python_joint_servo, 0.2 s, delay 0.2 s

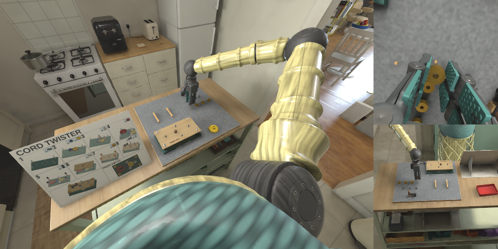R joints 123 65 38 103 -81 -67 -55, 687 -497 986, 0 0 -100, 100 -10 0, 23. Torso joints 749. Base. Head -36 50. Camera 113 -47 1593, 52 -38 -76, -59 -81 0
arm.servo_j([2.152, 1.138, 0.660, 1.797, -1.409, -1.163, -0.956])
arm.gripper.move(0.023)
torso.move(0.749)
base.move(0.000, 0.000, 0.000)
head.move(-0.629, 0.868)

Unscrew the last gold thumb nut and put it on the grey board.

arm.servo_j([2.128, 1.130, 0.650, 1.791, -1.415, -1.133, -0.957])
arm.gripper.move(0.000)
